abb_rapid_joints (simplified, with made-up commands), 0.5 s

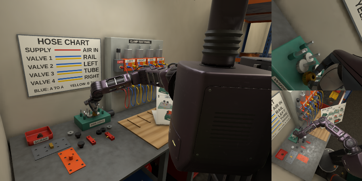R joints 64 73 -81 88 41 -69 67, 479 -502 89, -16 -20 -97, 74 -68 1, 6, tips 12 25 104, 13 50 105, 6 38 55, -9 35 49, -18 35 44. Torso joints 727. Base. Camera 203 325 497, 4 -95 -30, -100 -5 4
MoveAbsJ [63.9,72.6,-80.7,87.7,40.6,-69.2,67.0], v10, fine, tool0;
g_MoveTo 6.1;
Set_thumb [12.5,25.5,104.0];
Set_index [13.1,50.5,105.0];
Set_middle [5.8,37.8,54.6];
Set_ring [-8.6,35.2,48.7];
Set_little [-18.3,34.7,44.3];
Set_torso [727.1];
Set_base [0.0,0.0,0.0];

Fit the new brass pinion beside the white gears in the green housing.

MoveAbsJ [62.5,71.8,-81.0,86.4,39.7,-67.7,68.1], v30, fine, tool0;
g_MoveTo 0.0;
Set_thumb [13.3,32.0,102.4];
Set_index [14.0,43.9,103.0];
Set_middle [5.8,37.8,54.5];
Set_ring [-8.7,35.5,48.9];
Set_little [-17.7,34.7,45.0];
Set_base [0.1,0.1,0.0];
